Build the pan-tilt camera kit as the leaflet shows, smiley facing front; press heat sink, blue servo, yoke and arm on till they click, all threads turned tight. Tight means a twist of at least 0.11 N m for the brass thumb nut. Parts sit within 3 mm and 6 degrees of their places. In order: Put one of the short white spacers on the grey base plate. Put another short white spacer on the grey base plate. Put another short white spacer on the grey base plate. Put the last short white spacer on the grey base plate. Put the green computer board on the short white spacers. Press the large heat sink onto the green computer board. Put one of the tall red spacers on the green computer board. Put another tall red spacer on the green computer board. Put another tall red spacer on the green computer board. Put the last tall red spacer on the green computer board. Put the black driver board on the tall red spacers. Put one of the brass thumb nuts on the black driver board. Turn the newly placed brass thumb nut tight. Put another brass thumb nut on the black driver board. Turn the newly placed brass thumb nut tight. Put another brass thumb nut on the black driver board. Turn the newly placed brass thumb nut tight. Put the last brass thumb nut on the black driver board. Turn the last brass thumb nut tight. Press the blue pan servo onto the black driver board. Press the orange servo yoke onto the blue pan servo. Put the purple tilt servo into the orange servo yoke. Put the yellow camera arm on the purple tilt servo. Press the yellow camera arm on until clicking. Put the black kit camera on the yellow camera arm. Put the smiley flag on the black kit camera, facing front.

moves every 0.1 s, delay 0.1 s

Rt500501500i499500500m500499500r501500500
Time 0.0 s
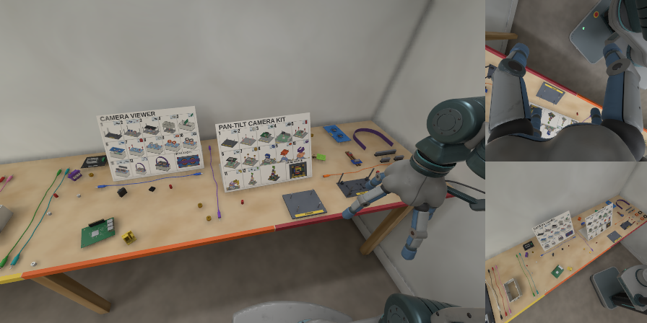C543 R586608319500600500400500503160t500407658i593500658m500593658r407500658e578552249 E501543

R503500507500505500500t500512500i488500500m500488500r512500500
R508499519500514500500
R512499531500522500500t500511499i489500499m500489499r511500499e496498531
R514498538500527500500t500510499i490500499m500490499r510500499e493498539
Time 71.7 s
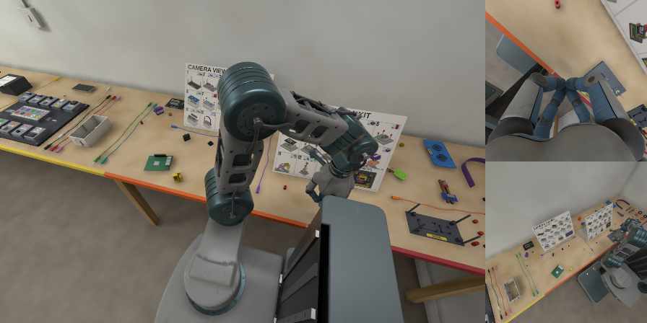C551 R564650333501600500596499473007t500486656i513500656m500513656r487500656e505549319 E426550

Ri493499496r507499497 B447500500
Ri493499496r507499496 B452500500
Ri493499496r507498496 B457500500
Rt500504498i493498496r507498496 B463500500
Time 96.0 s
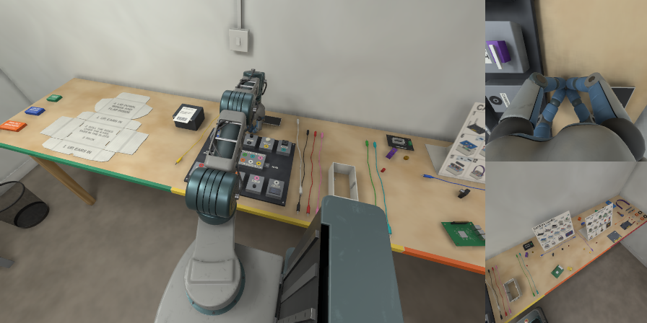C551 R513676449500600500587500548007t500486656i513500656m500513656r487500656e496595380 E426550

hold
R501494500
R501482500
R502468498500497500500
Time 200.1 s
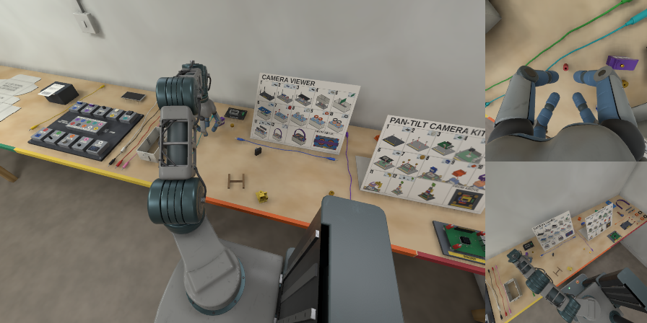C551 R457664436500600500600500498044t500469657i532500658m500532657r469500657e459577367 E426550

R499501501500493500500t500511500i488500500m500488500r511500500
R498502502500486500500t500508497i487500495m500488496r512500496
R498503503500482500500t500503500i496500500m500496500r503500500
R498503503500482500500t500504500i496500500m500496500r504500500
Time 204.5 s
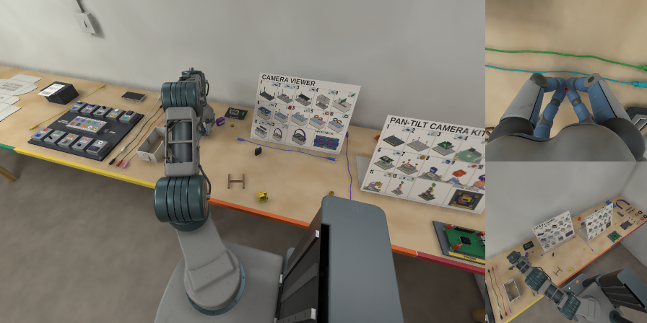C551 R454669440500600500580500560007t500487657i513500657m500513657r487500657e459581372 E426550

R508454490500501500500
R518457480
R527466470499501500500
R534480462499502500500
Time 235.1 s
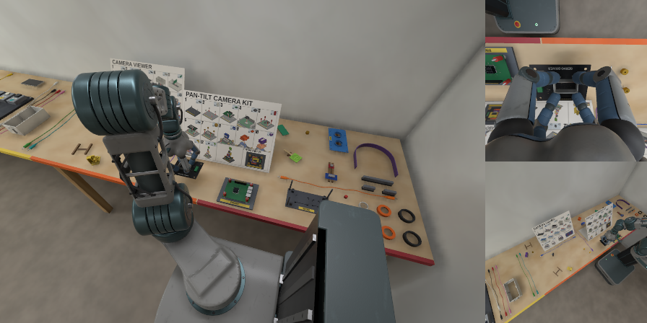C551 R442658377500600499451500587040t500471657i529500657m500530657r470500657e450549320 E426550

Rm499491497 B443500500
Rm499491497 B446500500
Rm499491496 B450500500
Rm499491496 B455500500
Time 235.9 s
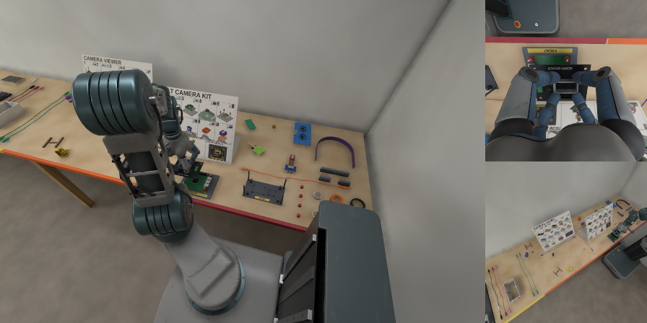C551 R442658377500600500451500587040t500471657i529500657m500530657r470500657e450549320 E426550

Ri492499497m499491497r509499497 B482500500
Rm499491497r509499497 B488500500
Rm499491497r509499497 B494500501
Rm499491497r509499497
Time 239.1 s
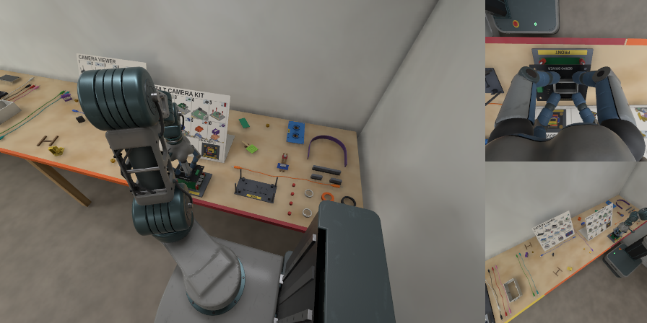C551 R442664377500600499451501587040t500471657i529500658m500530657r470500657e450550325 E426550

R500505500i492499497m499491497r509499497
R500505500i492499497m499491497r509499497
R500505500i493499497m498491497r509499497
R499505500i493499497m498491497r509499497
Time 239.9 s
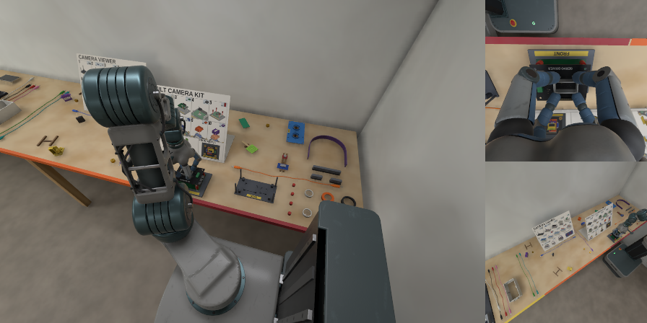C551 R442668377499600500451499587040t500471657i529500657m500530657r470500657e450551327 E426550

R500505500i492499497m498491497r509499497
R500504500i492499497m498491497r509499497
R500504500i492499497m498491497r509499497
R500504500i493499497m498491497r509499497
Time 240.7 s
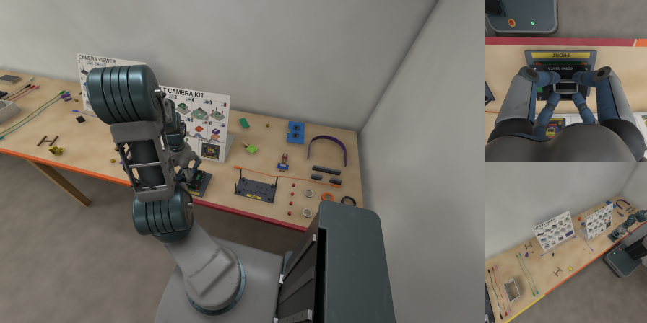C551 R442672377499600500451500587040t500471657i529500657m500530657r470500657e449552330 E426550

R500504500i492499498m498491497r509499497
R500500500i492499497m498491497r509499497
Ri492499497m498491497r509499497
Ri492499497m498491497r509499497
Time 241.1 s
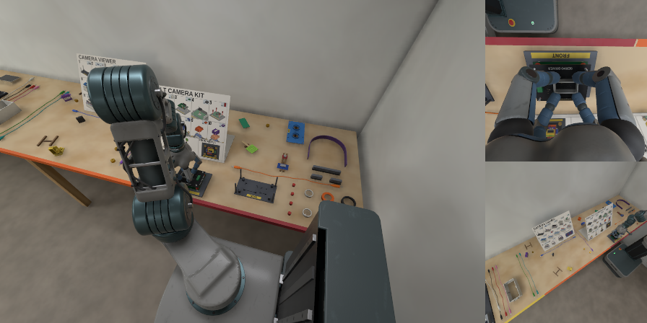C551 R442673377499600500451500587040t500471657i529500657m500530657r470500657e449552331 E426550

Ri492499497m498491497r509499497
Ri492499497m498491497r509499497
Ri492499497m498491497r509499497
Rt500505498i493499497m499492497r508499497
Rt500502499i497500499m499497499r504500499
Rt500499500i501500500m500501500r499500500
Rt500497500i503500500m500503500r497500500
Rt500496500i504500500m500504500r495500500
Rt500494500i506500500m500506500r494500500
Rt500494500i506500500r494500500
Rt500497500i504500500m500503500r494500500
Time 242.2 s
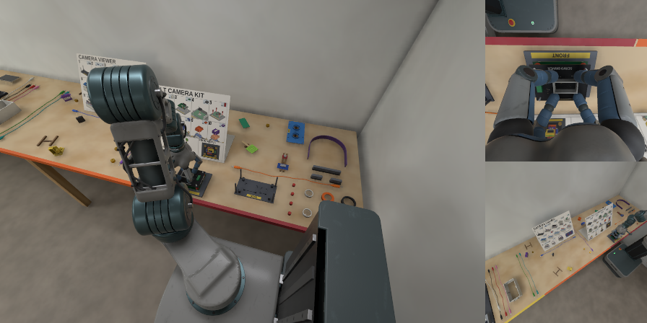C551 R442673377499600500451499587049t500466657i533500657m500534657r466500657e449552331 E426550

Ri501500500
R500494500
R500485500i498500500m500499500r499500501
R500476500t500504499i493500498m500493498r507500499
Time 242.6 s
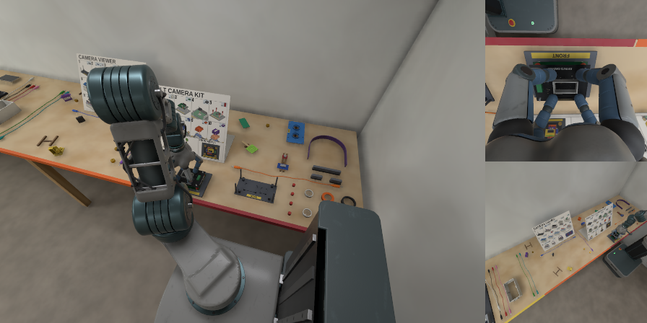C551 R442672377499600500451500587055t500463657i537500657m500537657r462500657e449552330 E426550

R500471500t500500501i501500500m500499500r500500501
R500477500i502500500m500501500r501500500
Rt500498501m500503501
hold
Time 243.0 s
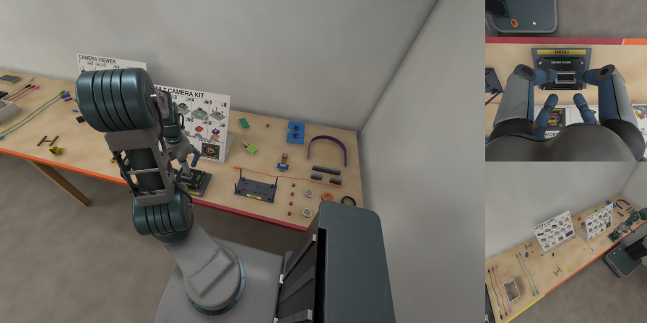C550 R442661377499600501451499587052t500464658i536500657m500535657r463500657e450549322 E426550

hold
hold
R498487501500505500500t500501499i500500501r501500500
R495473503500509500500
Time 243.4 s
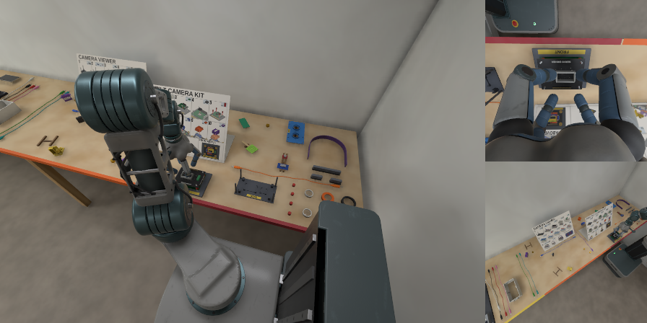C551 R442661377499600500451500587054t500463658i536500657m500536657r464500657e450549321 E426550

R493459504500513500500i499500500
R492451505499517500500
R491445506499519499500
R491443507500519499500
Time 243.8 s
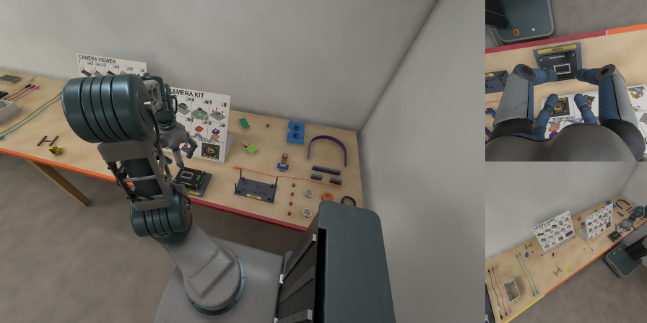C551 R439643379499600500471500596053t500464657i536500657m500536657r464500657e450548313 E426550

R489444507500519500500
R487445509499519500500
R479450514499519500500
R470458520500519500500
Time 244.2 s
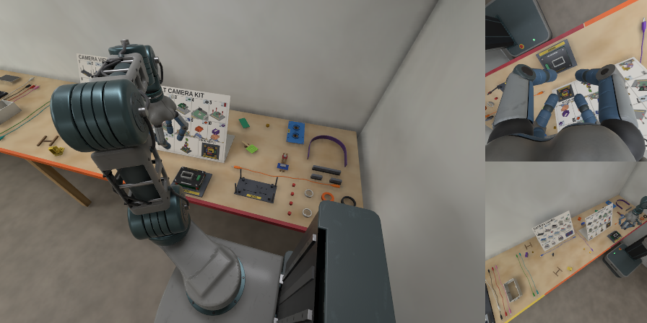C550 R434619382500600500498500600053t500464657i536500657m500536657r464500657e449548313 E426550

R461472526500519500500
R455485531499519500500
R451495533499519500500e478517546
R451500534500519500500e479521547
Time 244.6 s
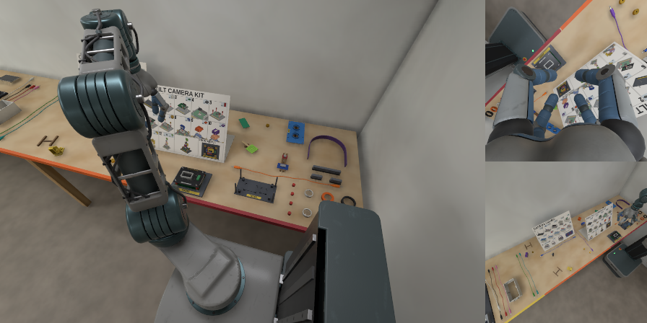C551 R417608393500600499526501597053t500464657i536500657m500536657r464500657e441553329 E426550

R454501532501518500500
R457501530501517500500
R462502524501514500500
R471502519501511501500
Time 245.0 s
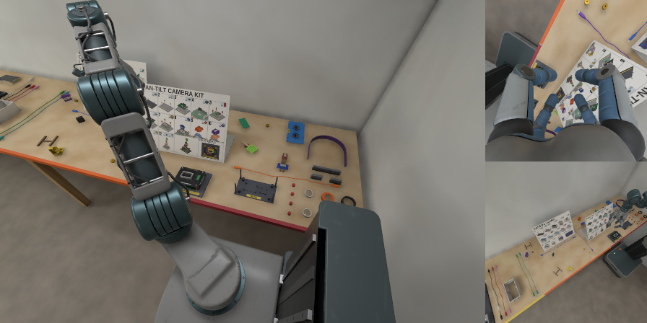C551 R399608406501600500549500587053t500464657i536500657m500536657r464500657e431566347 E426550

R484502511500506501500
R494502504500502501500
hold
hold
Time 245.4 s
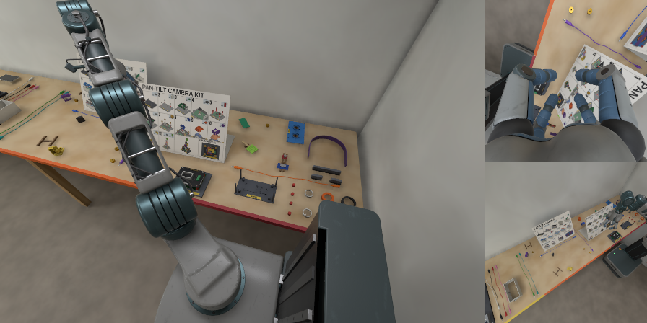C551 R394609409500600500556500583053t500464657i536500657m500536657r464500657e428572352 E426550

R500500501
hold
hold
B500500498
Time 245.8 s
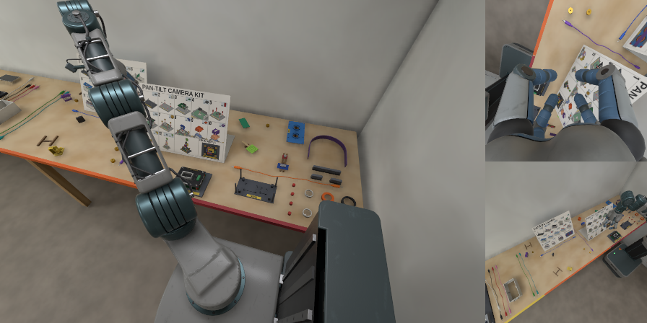C551 R393609410500600500556500583053t500464657i536500657m500536657r464500657e428572353 E426550

B502500491
R500500500 B504500481
B506500471
R501500501 B508500462
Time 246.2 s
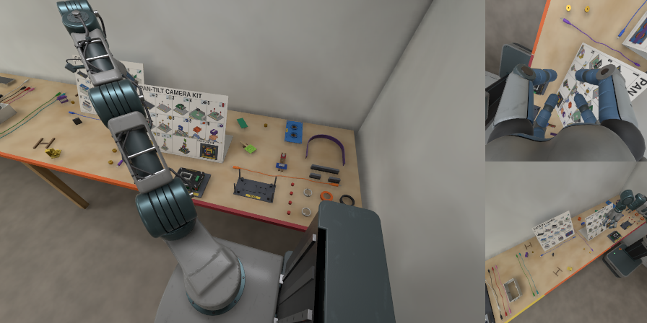C550 R393609410500600500556500583053t500464657i536500657m500536657r464500657e428572353 E426550

B510500454
B511499446
R501500501 B513499439
R501500501500501500500 B514499434
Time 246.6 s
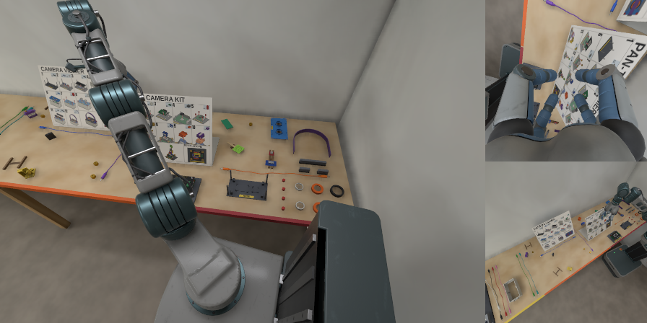C551 R394609410500600500556500583053t500464657i536500657m500536657r464500657e429572355 E426550

B515499430
R500500500 B516499425
B517499422
B517499420
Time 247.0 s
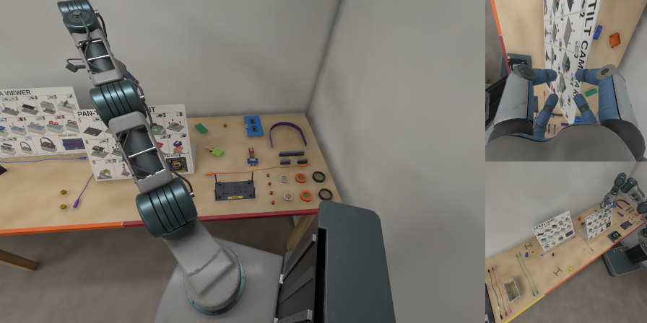C550 R394609410500600500556500583053t500464657i536500657m500536657r464500657e428572353 E426550

B517499420
B517499421
B517499423
B516499425
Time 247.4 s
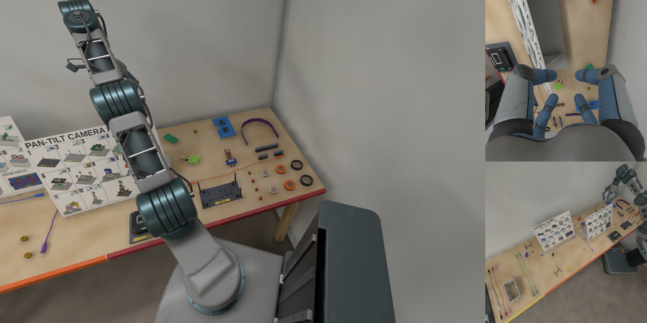C551 R394609410500600500556500583053t500464657i536500657m500536657r464500657e429572355 E426550

B515499429
B513499435
B512499442
B511499449
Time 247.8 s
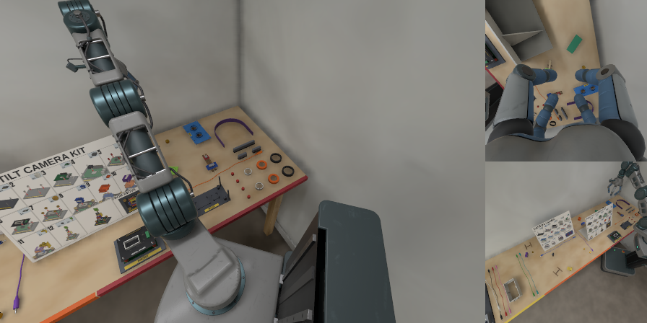C551 R394609410500600500556500583053t500464657i536500657m500536657r464500657e429573355 E426550

R499500499 B510499457
B508499466
B505499475
B503499484
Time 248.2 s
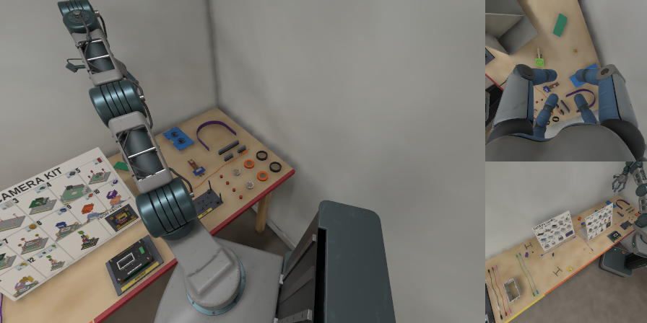C551 R394609410500600500556500583053t500464657i536500657m500536657r464500657e428572353 E426550

R499499499500499500500
hold
R499500499
hold
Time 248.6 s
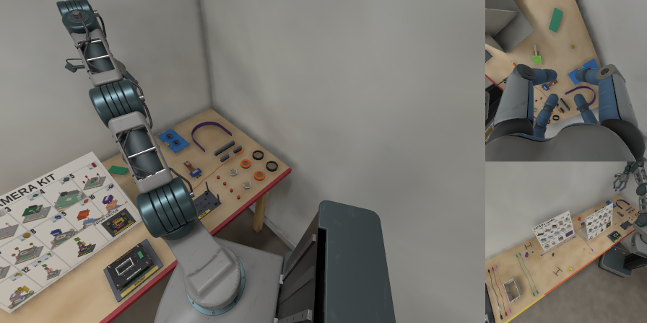C551 R393609409500600500555500583053t500464657i536500657m500536657r464500657e428573353 E426550

hold
R499512501 B500500500
R498525503
R496537504
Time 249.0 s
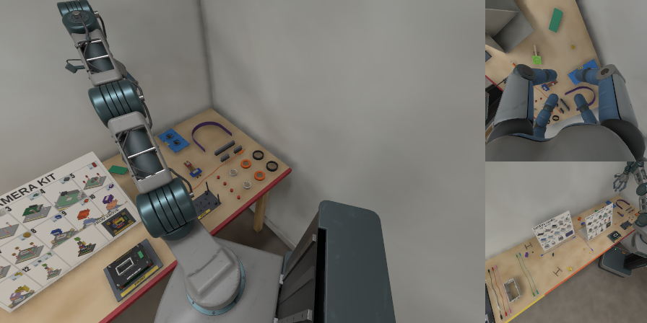C551 R393612410500600500556500583053t500464657i536500657m500536657r464500657e428571351 E426550

R495545505
R495551505e501497498
R495553505
R496553506
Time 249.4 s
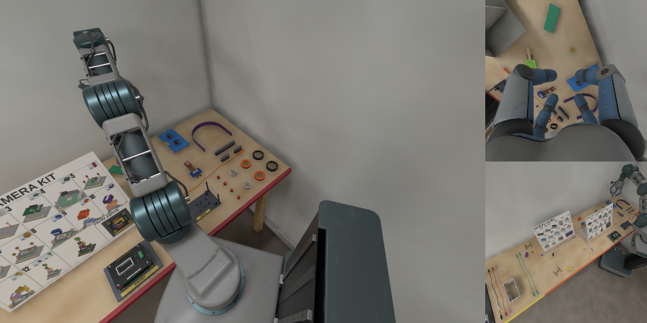C551 R391632412500600499555500583053t500464657i536500657m500536657r464500657e427571350 E426550

R494554506
R494554506
R495552506
R496546505
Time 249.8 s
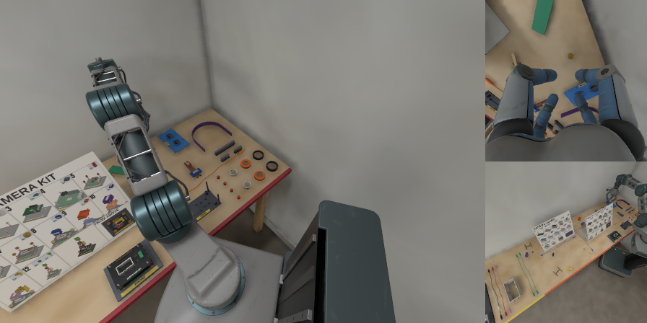C551 R389652414501600499556500583053t500464657i536500657m500536657r464500657e425575353 E426550

R496540504501499501500
R496532503
R497524502
R498513501500500500500
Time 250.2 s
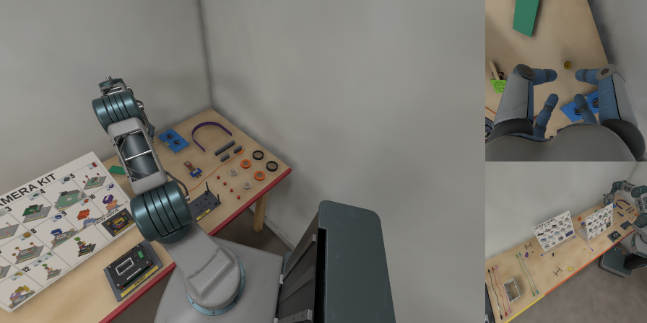C551 R388670416500600500555500584053t500464657i536500657m500536657r464500657e422583357 E426550

hold
hold
hold
R500500500
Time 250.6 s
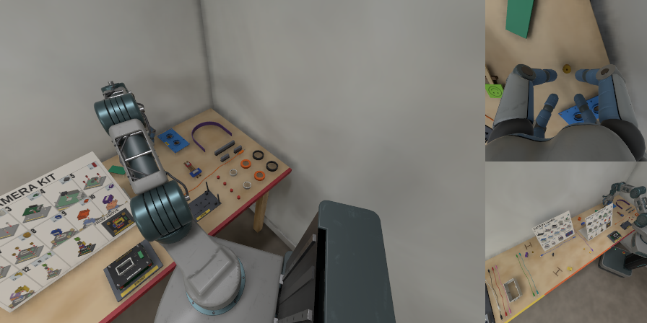C551 R387672416500600500555500584053t500464657i536500657m500536657r464500657e422584358 E426550

hold
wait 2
R493506499t500511500i488500500m500488500r511500500
R486512498
R485518498t500511500i488500500m500488500r512500500
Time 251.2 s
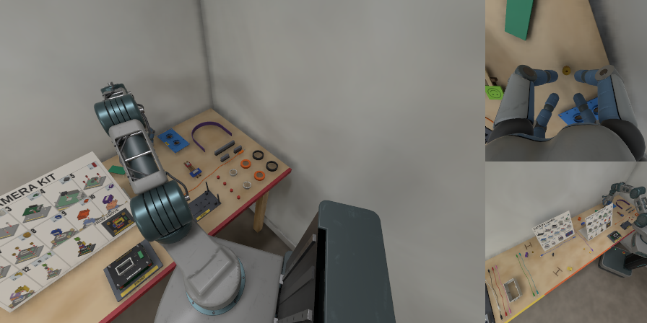C551 R384675416500600500555500584037t500472657i528500658m500529658r471500657e420587358 E426550

R490520499t500511500i488500500m500487500r512500500
R496518500i492500500m500491500
R498513500t500503499i494500498m500494498r505500498
R499507500t500503500i496500500m500496500r504500500
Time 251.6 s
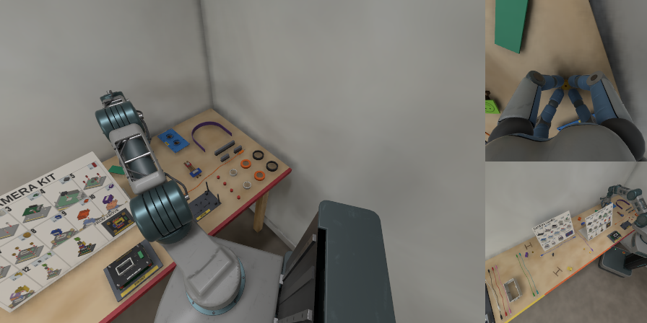C551 R382682416500600500555500584017t500482657i518500657m500518658r482500657e418592359 E426550

Ri497500499m500496499r503500499
Rt500505498i493500497m500492497r508500497
Rt500506497i491500495m500491495r509500495
Ri492500496
Rr508500496
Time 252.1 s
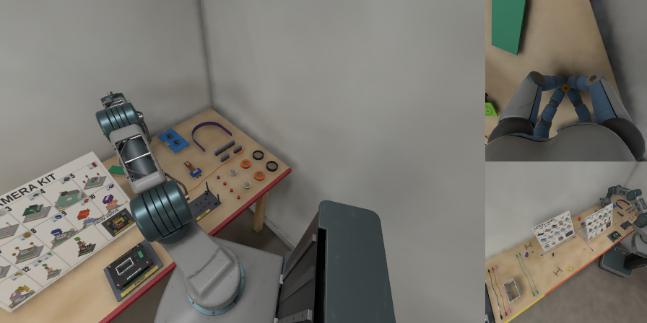C551 R382683416500600500555500584015t500483657i516500657m500516657r483500657e418592359 E426550

Rm500492496
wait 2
R500488499
R501475499500499500500
R503464498501493500500
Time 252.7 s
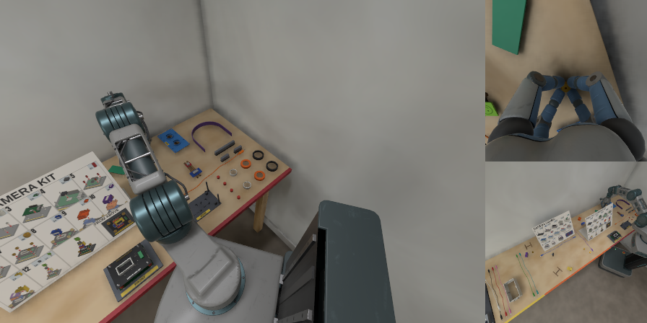C551 R382680415500600500555500584014t500483657i516500657m500516657r483500657e419589358 E426550

R505462497500486500500
R506463496500479500500
R508467496500474500500
R508468495500471499500
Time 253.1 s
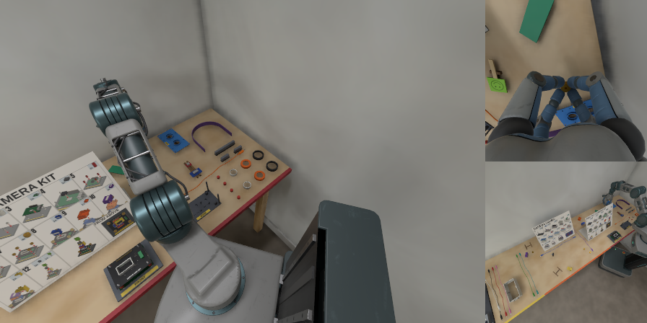C551 R384664414500600501534499594014t500483657i516500657m500516657r483500657e422579354 E426550

R509469495499470499500
R511470494499470500500
R513471493500471500500
R516473491500471500500
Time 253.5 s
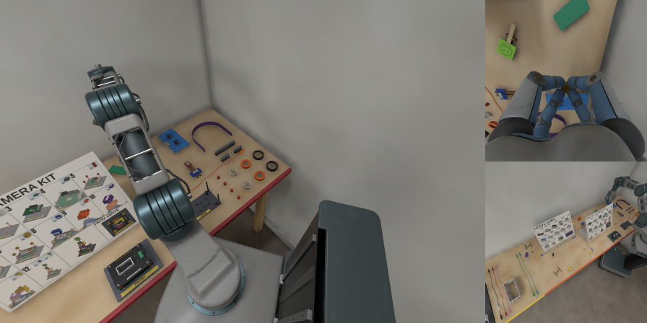C551 R388652412500600500491500600014t500483657i516500657m500516657r483500657e427571351 E426550

R519477490499471499500
R523482489499471499500
R526486487500471500500
R527490485500470500500
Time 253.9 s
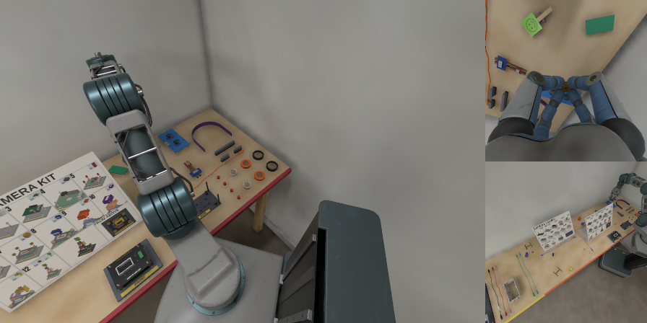C551 R397643408500600501451499587014t500483657i516500657m500516657r483500657e434562345 E426550

R529493485500470499500
R529497485499471499500
R529499485499471500500
R529500485499470500500
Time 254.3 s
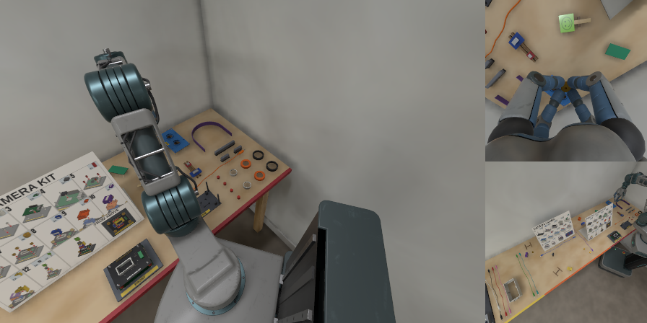C551 R407640402500600501422499563014t500483657i516500657m500516657r483500657e441557340 E426550

R529500485500470499500
R528500485500471499500i493499497m499493497r508499497e524490487
R528499485500471500500i493499497m499493497r508499497e524491487
R530499485499471500500i493499497m499493497r508499497e523493486
